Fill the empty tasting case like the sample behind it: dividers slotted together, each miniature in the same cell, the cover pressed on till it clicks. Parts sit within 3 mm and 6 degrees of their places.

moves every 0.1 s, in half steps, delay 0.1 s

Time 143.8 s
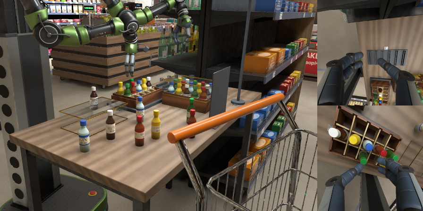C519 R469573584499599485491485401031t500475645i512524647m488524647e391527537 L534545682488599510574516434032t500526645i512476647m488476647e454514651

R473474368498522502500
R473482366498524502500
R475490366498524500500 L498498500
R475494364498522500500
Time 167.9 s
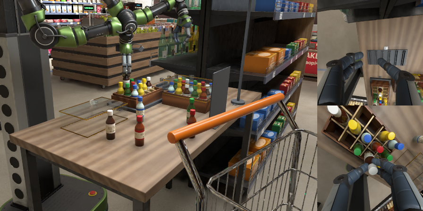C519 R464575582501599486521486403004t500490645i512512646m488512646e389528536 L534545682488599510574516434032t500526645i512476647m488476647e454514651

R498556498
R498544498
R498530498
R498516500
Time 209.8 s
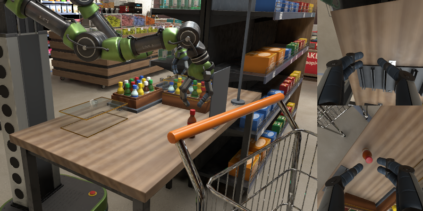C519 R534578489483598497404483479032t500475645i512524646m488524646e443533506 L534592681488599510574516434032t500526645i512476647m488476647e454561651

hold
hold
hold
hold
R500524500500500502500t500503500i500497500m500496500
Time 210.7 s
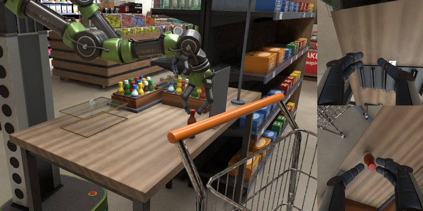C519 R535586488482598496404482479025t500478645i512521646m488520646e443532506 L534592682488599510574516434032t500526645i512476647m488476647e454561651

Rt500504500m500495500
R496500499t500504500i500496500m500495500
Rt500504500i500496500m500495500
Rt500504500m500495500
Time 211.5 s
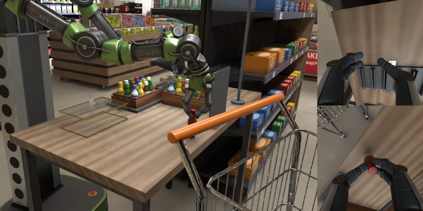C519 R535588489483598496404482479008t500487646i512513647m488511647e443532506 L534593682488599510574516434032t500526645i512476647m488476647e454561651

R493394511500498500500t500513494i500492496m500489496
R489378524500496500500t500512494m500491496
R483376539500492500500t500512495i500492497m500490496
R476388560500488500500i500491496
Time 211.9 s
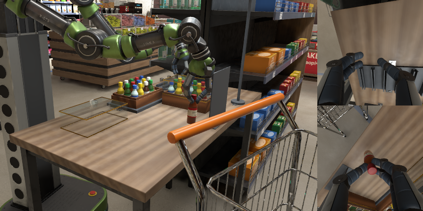C519 R535572490483598496404483478005t500489645i512512646m488510646e444531507 L534592681488599510574516434032t500526645i512476647m488476647e454561651

R469406581500482502500t500512495m500489496
R464432602500478502500
R459454613500476502500
R457476621500476500500
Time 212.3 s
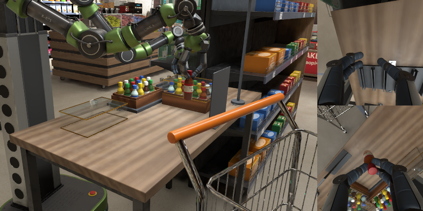C519 R530554504484598494407483468004t500489645i512512646m488509647e444532512 L534592682488599510574516434032t500526645i512476647m488476647e454561651

R455490624500474500500
R455496626500474502500
R455498624500474502500
R455498624502474502500t500511496m500490496
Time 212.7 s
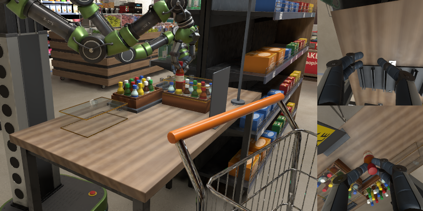C519 R523551526485598491413483454004t500489645i512512646m488509647e441537523 L534592682488599510574516434032t500526645i512476647m488476647e454561651

R455500624502474500500
R455498626502474500500
R455498626500474500500i500492497
R457498625500474500500t500510496m500491496
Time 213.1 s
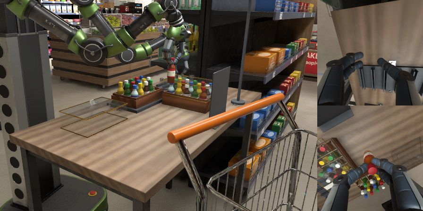C519 R516552548486598489421483441005t500489645i512512646m488509647e438542534 L534592682488599510574516434032t500526645i512476647m488476647e454561651

R457500623500474502500
R455498624500474502500t500509496
R455498624502474500500i500493497
R455506624502474500500
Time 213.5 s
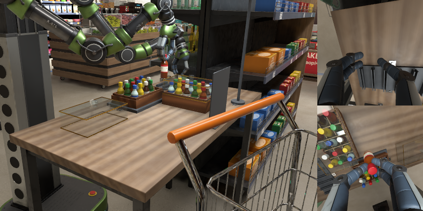C519 R509552570488598487432482429005t500489645i512512646m488509647e435542545 L534592682488599510574516434032t500526645i512476647m488476647e454561651

R458518619502476500500
R465550598500480500500
R474576570500484500500
R483582539
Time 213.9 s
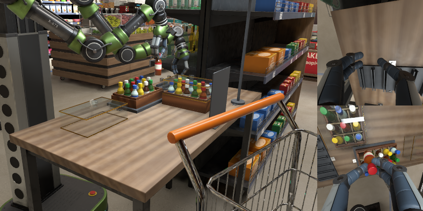C519 R502555592490598485444482419005t500489645i512512646m488509647e431543555 L534592682488599510574516434032t500526645i512476647m488476647e454561651

R490566516
R495538505
hold
hold
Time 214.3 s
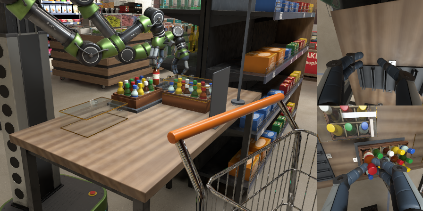C519 R500568597490598485447482417005t500489645i512512646m488509647e426548556 L534592681488599510574516434032t500526645i512476647m488476647e454561651

hold
R496496499504500499500
R495496497508500501500
R495496495510500501500
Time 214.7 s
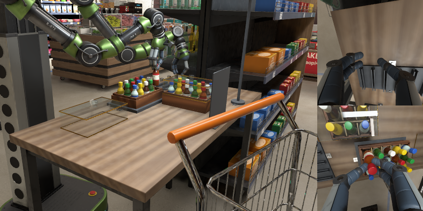C519 R500568597490599486447483417005t500489645i512512646m488509647e426548555 L534593682488599510574516434032t500526645i512476647m488476647e454561651

R495500495510500501500
R495510497
R496522499
R496534499
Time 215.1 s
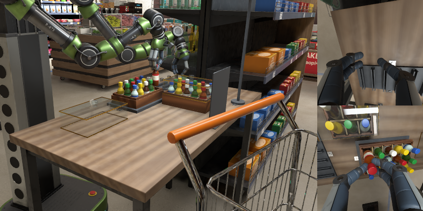C519 R499569597490599491447487416005t500489645i512512646m488509647e425549553 L534592681488599510574516434032t500526645i512476647m488476647e454561651

R498542500
R498554498
R498560498
R496556499
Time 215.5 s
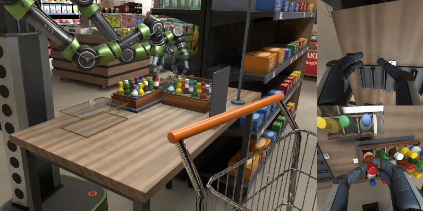C519 R499578597490599491447487416005t500489645i512512646m488509647e423552553 L534592682488599510574516434032t500526645i512476647m488476647e454561651

R498544498
R496530501
R496518499
hold
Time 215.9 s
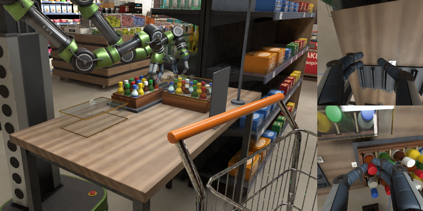C519 R499586597490599491447487416005t500489645i512512646m488509647e421554551 L534592682488599510574516434032t500526645i512476647m488476647e454561651

R498500498
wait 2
R498502498t500505498i500496498m500495498
R498504498t500499500i500499500m500499500
Rt500498500i500501500m500501500
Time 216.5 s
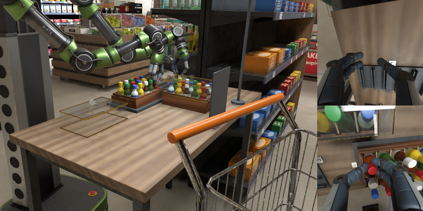C519 R499586597490599491447487416005t500488645i512512646m488510647e421554551 L534592682488599510574516434032t500526645i512476647m488476647e454561651

Rt500497500i500503500m500503500
R498502498t500496500i500504500m500504500
R498494498t500492500i500509500m500511500
R496476499t500484500i500515500m500517499
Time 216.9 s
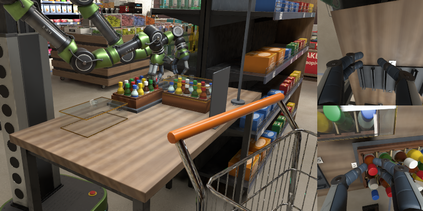C519 R499587597490599491447487416012t500484645i512515646m488513647e421554551 L534593682488599510574516434032t500526645i512476647m488476647e454561651

R496460499t500488501m500514500
R496466501m500508500
R498480500t500498500i500502500
hold
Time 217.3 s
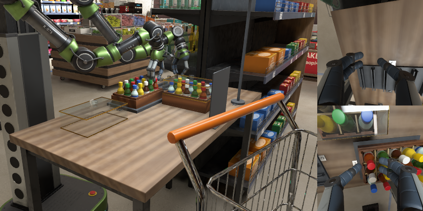C519 R499582597490599491447487416039t500471646i512529646m488528646e422553552 L534592682488599510574516434032t500526645i512476647m488476647e454561651

R498498498
hold
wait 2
R498494498 L498494498
R498484498e502484502 L498482498e502484502
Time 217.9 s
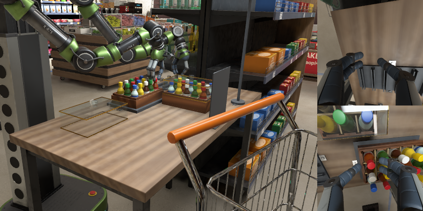C519 R499581597490599491447487416040t500471645i512528646m488528646e422553552 L534592682488599510574516434032t500526645i512476647m488476647e454561651

R498466498e502466502 L498466498e502468502
R498450498e502452502 L498448500e502452502
R496438499e505444503 L496438499e504446501
R496438499e505444503 L496436499e504446501
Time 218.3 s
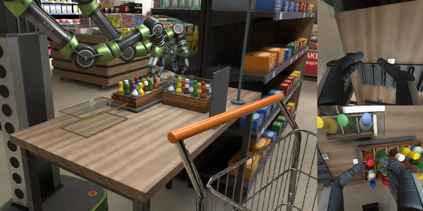C519 R499575597490599491447487416040t500471645i512528646m488528646e422547552 L534586682488599510574516434032t500526645i512476647m488476647e454554651

R496442501e504446501 L496442499e502448502
R498450500e502448502 L498450498e502450502
R498450498e502448502 L498450500e502450502
R498452498e502448500 L498450500e502450502
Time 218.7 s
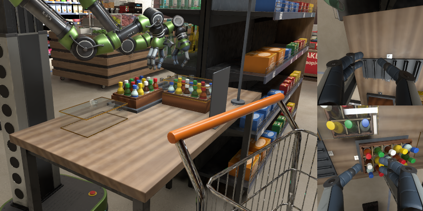C519 R499566597490599491447487416040t500471645i512528646m488528646e422540552 L534577681488599510574516434032t500526645i512476647m488476647e454548651

R498452498e502448500 L498450498e500450500
R496454499e502448500 L496454499e500450500
R496462499e500450500 L496462499e498452498
R496476499e500466500 L496476499e498466500
